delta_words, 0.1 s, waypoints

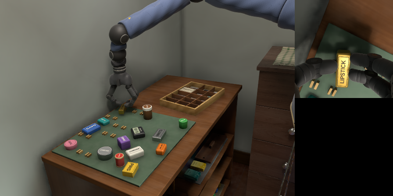R -155 557 1190, 0 100 0, 99 0 -16, 18, tips 0 -22 159, 15 19 160, -15 19 160. Camera 597, -3 40 91, 100 7 0

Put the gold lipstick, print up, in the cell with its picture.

R right 14 up 30 away 3 tipaway 0 close 15t500506497i500496498m500495498
